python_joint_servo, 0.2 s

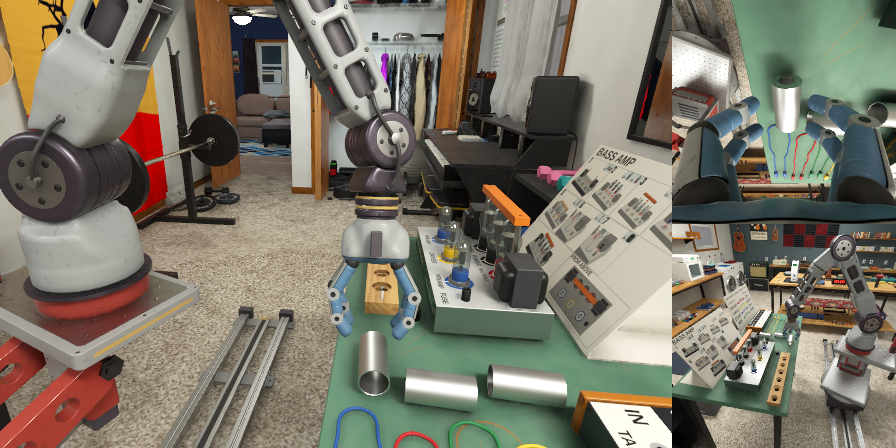R joints 65 27 124 -28 32 25, 419 -430 71, -23 -10 -97, 40 -92 0, 53, tips 18 -34 146, 18 35 146, -18 34 147, -18 -35 147. Torso joints 385. Camera -29 -609 391, 83 44 -34, 47 -88 1
arm.servo_j([1.140, 0.474, 2.162, -0.486, 0.566, 0.438])
arm.gripper.move(0.053)
arm.move_thumb(0.018, -0.034, 0.146)
arm.move_index(0.018, 0.035, 0.146)
arm.move_middle(-0.018, 0.034, 0.147)
arm.move_ring(-0.018, -0.035, 0.147)
torso.move(0.385)

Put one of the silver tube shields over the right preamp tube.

arm.servo_j([1.147, 0.522, 2.153, -0.528, 0.537, 0.477])
arm.move_middle(-0.018, 0.035, 0.147)
